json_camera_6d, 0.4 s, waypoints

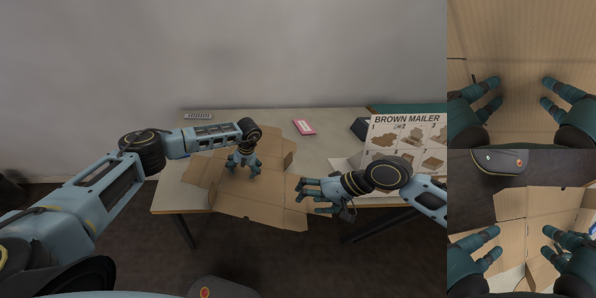R 264 165 510, -44 52 73, -86 -48 -17, 60, tips 19 -38 120, 19 38 120, -19 38 120, -19 -39 120. L 80 95 667, 0 69 72, 97 19 -18, 59, tips 19 37 120, 19 -38 120, -19 -38 120, -19 37 120. Base. Camera 553, 0 -69 -72
{"right": {"position": [0.264, 0.165, 0.510], "rotation": [-0.264, 0.704, -0.659, -0.858, -0.483, -0.173], "gripper": 0.060, "thumb": [0.019, -0.038, 0.120], "index": [0.019, 0.038, 0.120], "middle": [-0.019, 0.038, 0.120], "ring": [-0.019, -0.039, 0.120]}, "left": {"position": [0.080, 0.095, 0.667], "rotation": [0.262, -0.698, 0.667, 0.965, 0.186, -0.184], "gripper": 0.059, "thumb": [0.019, 0.037, 0.120], "index": [0.019, -0.038, 0.120], "middle": [-0.019, -0.038, 0.120], "ring": [-0.019, 0.037, 0.120]}, "base": [0.000, 0.000, 0.000]}

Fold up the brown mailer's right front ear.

{"right": {"position": [0.263, 0.236, 0.522], "rotation": [-0.258, 0.694, -0.673, -0.686, -0.622, -0.378], "gripper": 0.060, "thumb": [0.019, -0.038, 0.120], "index": [0.019, 0.038, 0.121], "middle": [-0.019, 0.038, 0.120], "ring": [-0.019, -0.039, 0.120]}, "left": {"position": [0.079, 0.100, 0.672], "rotation": [0.261, -0.697, 0.667, 0.965, 0.191, -0.178], "gripper": 0.060, "thumb": [0.019, 0.038, 0.120], "index": [0.019, -0.038, 0.120], "middle": [-0.019, -0.038, 0.120], "ring": [-0.019, 0.043, 0.121]}, "base": [0.000, 0.000, 0.000]}
